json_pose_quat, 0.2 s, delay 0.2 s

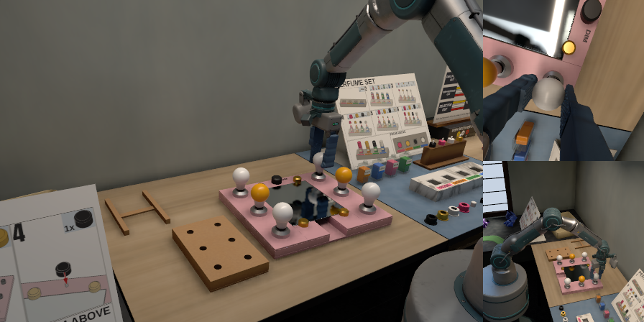R 660 -76 82, 0 2 -100, 100 5 0, 41. Base. Camera -196 572 514, 83 -40 -39, -42 -91 4
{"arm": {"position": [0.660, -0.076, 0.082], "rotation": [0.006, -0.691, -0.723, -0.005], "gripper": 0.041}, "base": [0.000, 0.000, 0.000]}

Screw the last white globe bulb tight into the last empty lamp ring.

{"arm": {"position": [0.651, -0.095, 0.081], "rotation": [0.003, -0.952, -0.305, -0.002], "gripper": 0.031}}
